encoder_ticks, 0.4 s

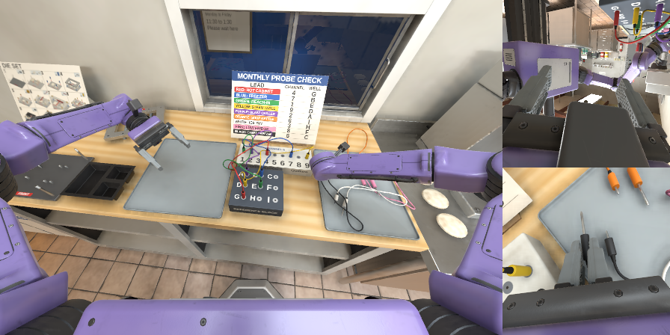R joints 115 46 41 112 -111 -80 -36, 574 -309 40, 58 -41 -71, -62 -78 -6, 11. L joints 117 46 44 71 47 -131 104, 477 235 217, -56 -74 -36, 76 -64 13, 94. Torso joints 825. Base. Head 0 52. Camera 127 0 595, 62 0 -78, 0 -100 0
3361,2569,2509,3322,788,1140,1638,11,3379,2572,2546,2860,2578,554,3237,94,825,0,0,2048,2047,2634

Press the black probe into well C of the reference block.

3468,2641,2575,3404,986,1023,2006,0,3379,2572,2546,2860,2578,554,3236,94,825,0,0,2048,2047,2633
